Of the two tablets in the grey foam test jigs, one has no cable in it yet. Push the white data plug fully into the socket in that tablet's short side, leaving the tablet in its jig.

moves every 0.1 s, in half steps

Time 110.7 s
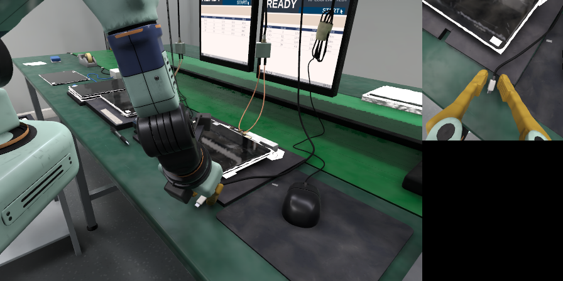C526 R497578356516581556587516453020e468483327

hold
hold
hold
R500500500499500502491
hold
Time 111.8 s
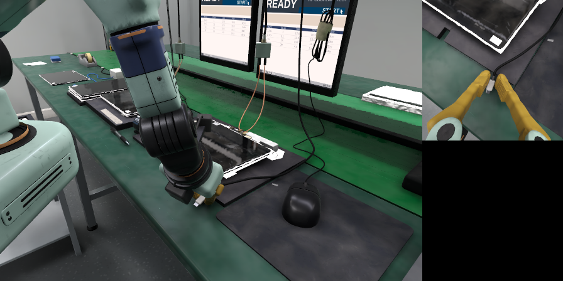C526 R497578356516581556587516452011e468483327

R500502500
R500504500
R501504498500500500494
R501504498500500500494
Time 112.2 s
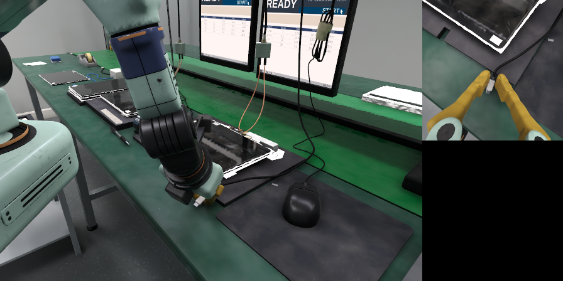C526 R497578356516581556587516453012e468484327

R501504498500500500494
hold
hold
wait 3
R500498500
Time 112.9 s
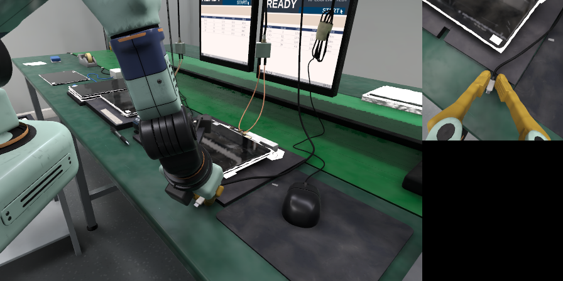C526 R497579356516581556587516453010e468484327

R500492500
R500486500
R500478500
R500480500
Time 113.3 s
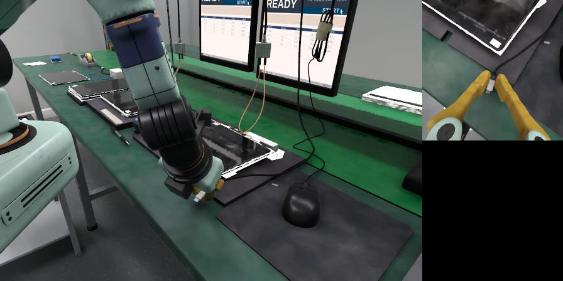C526 R497575356516581556587516452010e467481327

R500490500
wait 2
R500500500
hold
R505490503498504499500
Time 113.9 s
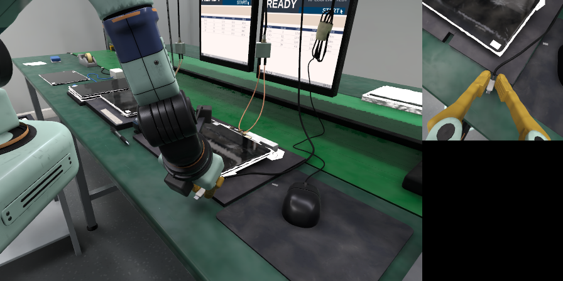C526 R497574356516581556587516453010e466481328

R515476509496508500500
R522472513492516502500
R523482512488524504500
R525492508487530506500
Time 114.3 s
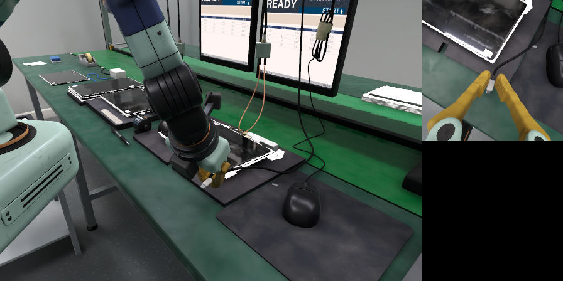C526 R501570358520585549580514442010e463476332

R526496507486534508500
R526496507486536508500
R525496508486536508500
R525496508486536508500
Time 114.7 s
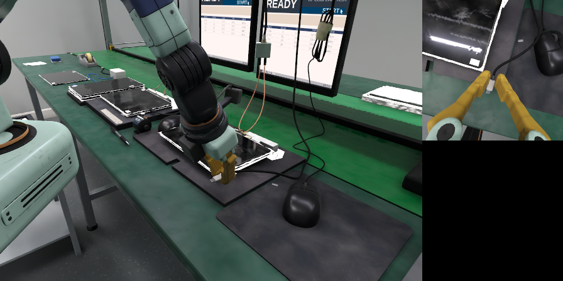C526 R506569359525591534562512422010e461475338

R525498508488536509500
R525498506490536508500
R525498506491538506500
R522500506493538508500
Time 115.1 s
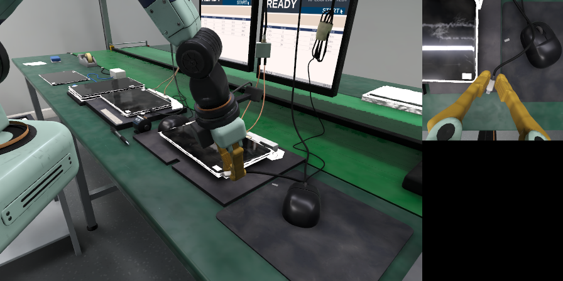C526 R512569361526595519539508408010e462476344

R522500506494536506500
R522500506495536504500
R522500506493538503500
R520500505495540501500
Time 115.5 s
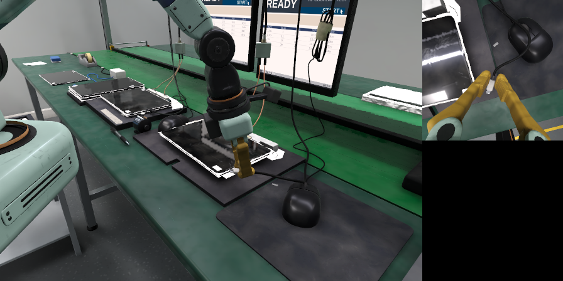C526 R516569362526596508513504401010e464479348

R520500505496540500500
R519500507496538500500
R519500507497538498500
R517500506497538498500
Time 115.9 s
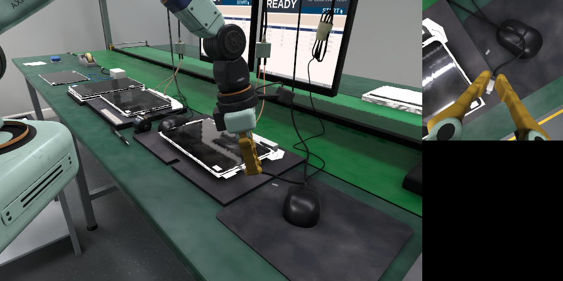C526 R521569363527596497484501401010e466482352

R515502507495538497500
R515502507494538494500
R515502509492536493500
R514502508492536493500
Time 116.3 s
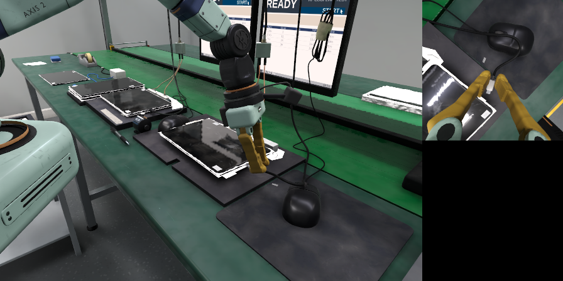C526 R524569365527595485458497409010e467488356

R513504510492536493500
R510506511491536495500
R510508511490536494500
R508510510491530495500
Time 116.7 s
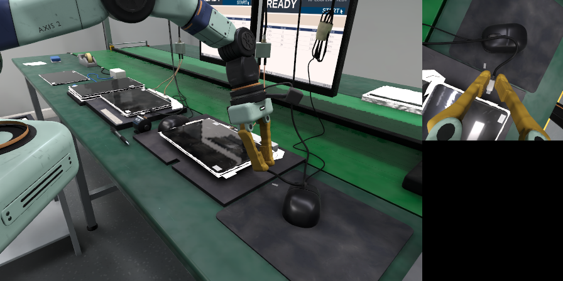C526 R526570367525592471435494424010e470497362

R504514509493522496500
R500512507497514498500
hold
hold
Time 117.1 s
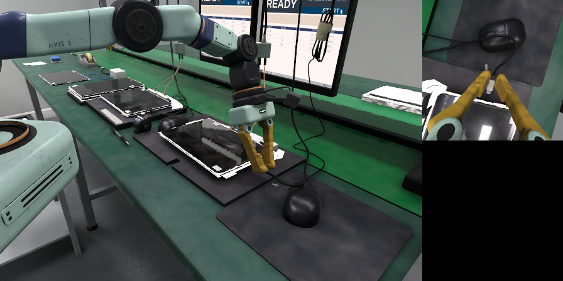C526 R527572368523591465426493433010e470506364

R500502500
hold
R500500500
hold
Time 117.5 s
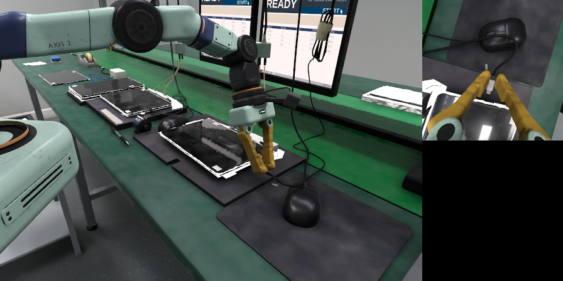C526 R527573368523591465427493433010e470506364

hold
R496506507501504498500
R493510515503506495500
R492508516
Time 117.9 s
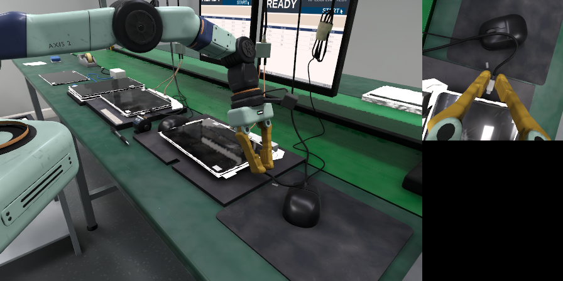C526 R526574370524591465425495434010e470506365

R490502513
hold
hold
hold
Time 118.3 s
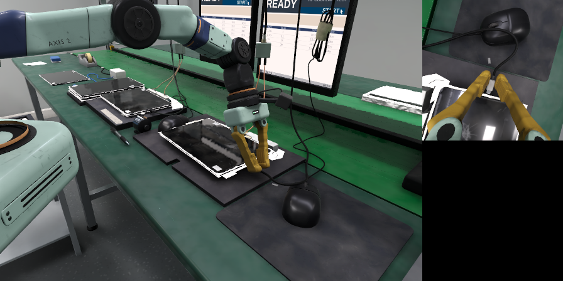C526 R525574372524591466425496434010e469505366

R501500503
hold
R498500503
R496500502
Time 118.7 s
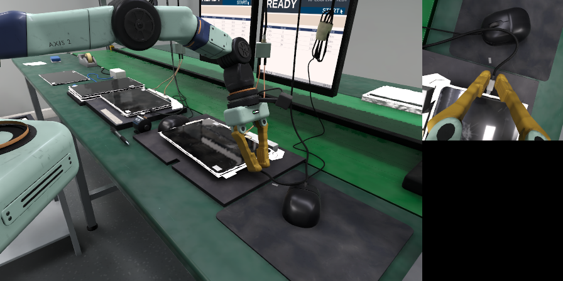C526 R525574372524591466425495434010e469505366

R496500502
R498500503
R497498505
R496498507
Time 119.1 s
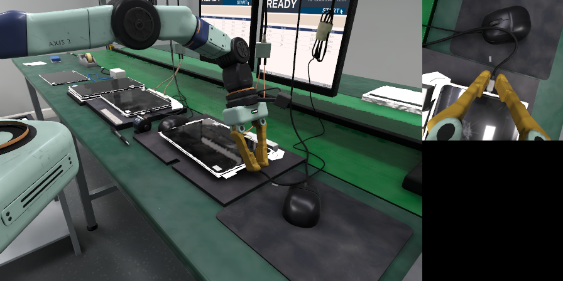C526 R524574373524591466425495434010e469505366

R493498508
R493500508
hold
R494500506502500501500
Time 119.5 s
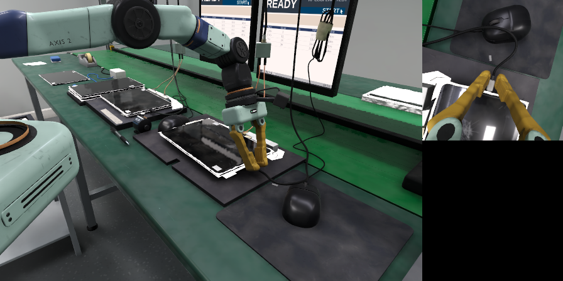C526 R524574373525591466425496435010e469505367

hold
R496498507
hold
hold
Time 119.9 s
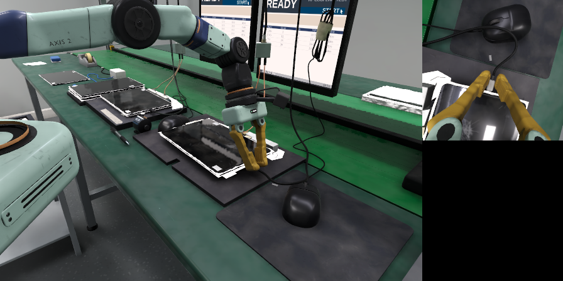C526 R524574373524591466425496435010e469505367

R498500503
R500500500500500500510
R500498500500500500507
hold
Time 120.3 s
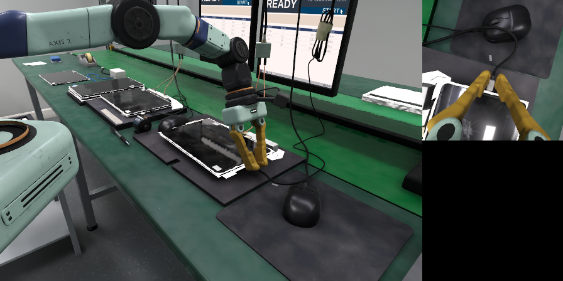C526 R524574373524591466425496434010e469505367

hold
R499500502
hold
R500502500502502501500
